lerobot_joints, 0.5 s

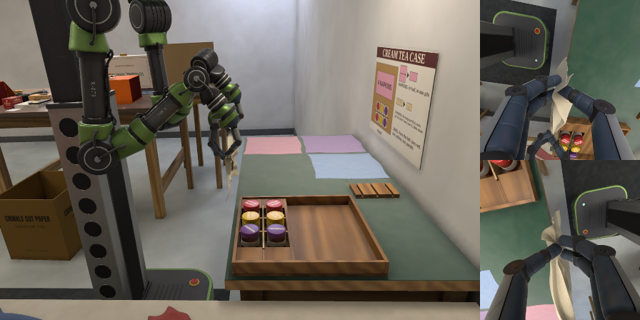R joints -21 -15 142 -17 -90 -160, 370 -146 146, 0 -1 -100, -100 9 0, 0, tips 0 -6 142, 12 7 144, -12 7 144. L joints -41 -2 138 -28 -103 -150, 371 36 183, 0 0 -100, 100 6 0, 0, tips 0 4 141, 12 -6 144, -12 -7 145. Torso joints 670. Base. Camera 481 -1097 487, -7 93 -35, 100 5 -5
{"right_j1.pos": -21.0, "right_j2.pos": -15.0, "right_j3.pos": 142.2, "right_j4.pos": -16.9, "right_j5.pos": -90.5, "right_j6.pos": -159.8, "right_grip.pos": 0, "right_thumb_x.pos": 0.0, "right_thumb_y.pos": -5.8, "right_thumb_z.pos": 141.6, "right_index_x.pos": 11.5, "right_index_y.pos": 6.7, "right_index_z.pos": 143.8, "right_middle_x.pos": -11.5, "right_middle_y.pos": 6.5, "right_middle_z.pos": 144.4, "left_j1.pos": -40.8, "left_j2.pos": -2.3, "left_j3.pos": 137.9, "left_j4.pos": -27.6, "left_j5.pos": -102.9, "left_j6.pos": -149.9, "left_grip.pos": 0, "left_thumb_x.pos": 0.0, "left_thumb_y.pos": 4.2, "left_thumb_z.pos": 141.2, "left_index_x.pos": 11.5, "left_index_y.pos": -6.4, "left_index_z.pos": 144.3, "left_middle_x.pos": -11.5, "left_middle_y.pos": -6.7, "left_middle_z.pos": 144.5, "t1.pos": 669.6, "forward.pos": 0.0, "left.pos": 0.0, "turn_left.pos": 0.0}

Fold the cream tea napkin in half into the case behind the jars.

{"right_j1.pos": -18.0, "right_j2.pos": -12.8, "right_j3.pos": 133.1, "right_j4.pos": -15.2, "right_j5.pos": -83.2, "right_j6.pos": -160.2, "right_grip.pos": 0, "right_thumb_x.pos": 0.0, "right_thumb_y.pos": 6.8, "right_thumb_z.pos": 135.0, "right_index_x.pos": 11.5, "right_index_y.pos": -2.4, "right_index_z.pos": 139.3, "right_middle_x.pos": -11.5, "right_middle_y.pos": -4.8, "right_middle_z.pos": 139.2, "left_j1.pos": -35.7, "left_j2.pos": -1.5, "left_j3.pos": 128.4, "left_j4.pos": -24.1, "left_j5.pos": -93.6, "left_j6.pos": -149.6, "left_grip.pos": 0, "left_thumb_x.pos": 0.0, "left_thumb_y.pos": -8.5, "left_thumb_z.pos": 134.3, "left_index_x.pos": 11.5, "left_index_y.pos": 4.4, "left_index_z.pos": 139.1, "left_middle_x.pos": -11.5, "left_middle_y.pos": 4.9, "left_middle_z.pos": 139.3, "t1.pos": 669.6, "forward.pos": 0.0, "left.pos": 0.0, "turn_left.pos": 0.0}
